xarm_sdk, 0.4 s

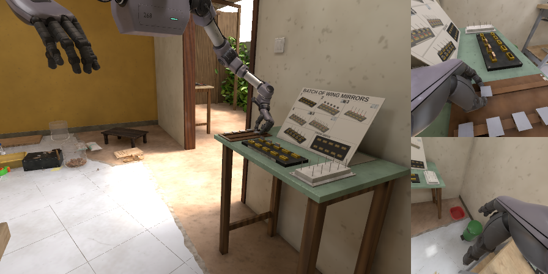R 455 -448 374, -8 16 -98, 93 37 -1, 96, tips 15 -12 123, 26 105 124, 5 106 125, -16 106 122, -40 102 103. L 241 493 9, -15 -50 -85, -99 14 9, 10, tips 14 -28 124, 22 -63 125, 5 -44 72, -11 -40 64, -27 -38 57. Base. Camera 1013 -576 384, -72 63 -30, 66 75 1
right.set_servo_cartesian([454.6, -448.0, 374.5, -179.3, -10.4, 111.7])
right.set_gripper_position(850)
right.move_thumb(15.0, -12.1, 123.1)
right.move_index(25.9, 105.4, 124.4)
right.move_middle(5.0, 106.3, 125.3)
right.move_ring(-16.1, 106.2, 121.7)
right.move_little(-39.7, 102.0, 103.2)
left.set_servo_cartesian([240.6, 493.1, 8.5, 173.8, -30.9, -94.8])
left.set_gripper_position(88)
left.move_thumb(14.5, -28.4, 123.9)
left.move_index(21.9, -63.1, 124.8)
left.move_middle(5.0, -43.6, 72.0)
left.move_ring(-11.4, -40.0, 63.6)
left.move_little(-27.1, -37.6, 57.1)
base.move(0.0, 0.0, 0.0)

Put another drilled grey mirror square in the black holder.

right.set_servo_cartesian([454.3, -447.7, 374.3, -179.3, -10.4, 111.7])
left.set_servo_cartesian([254.2, 485.2, 46.3, 177.0, -17.7, -95.5])
left.set_gripper_position(0)
left.move_thumb(15.9, -38.5, 121.6)
left.move_index(20.9, -53.8, 122.0)
left.move_middle(5.0, -43.6, 67.1)
left.move_ring(-11.4, -40.0, 58.9)
left.move_little(-27.1, -37.6, 54.4)
base.move(0.0, -0.1, 0.0)
